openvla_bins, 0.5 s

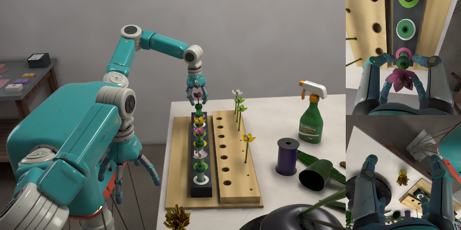R -109 159 899, 7 88 48, 20 -48 85, 126, tips 0 -73 123, 72 0 123, 0 72 123, -72 0 123. L 112 -66 1637, 13 89 43, -69 39 -61, 56, tips 0 33 123, 32 0 123, 0 -37 124, -33 0 123. Base. Camera 869, -7 -88 -47

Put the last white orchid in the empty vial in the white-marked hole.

128 128 128 128 128 128 255 128 128 128 128 128 128 128 128 128 128 128 128 141 86 107 130 128 130 131 128 128 129 128 128 128 128 131 129 129 128 129 128 128 128
